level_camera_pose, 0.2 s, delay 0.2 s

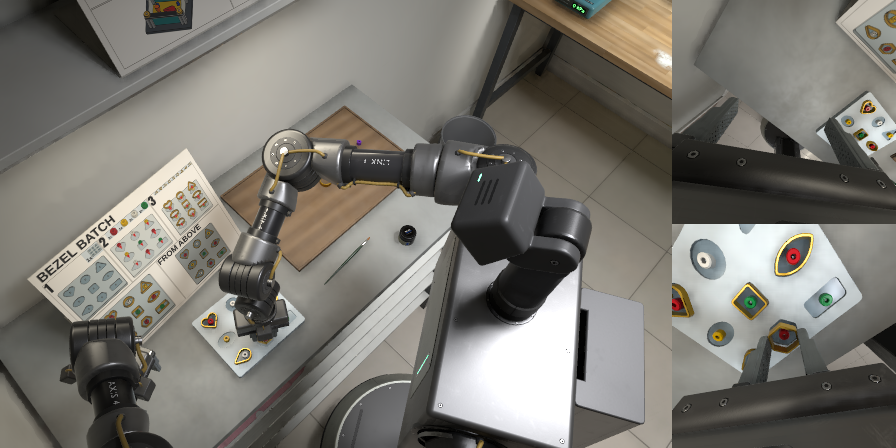R -111 1224 444, 0 100 0, 97 1 25, 35. L -320 1077 263, 0 100 0, 27 0 96, 110. Base. Camera 1267, 4 86 52, 100 -4 0
R472806361500600500597501525035 L420769316500600500527500596110 B500500500

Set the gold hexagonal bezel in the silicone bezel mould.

R472808361500600500597500525029
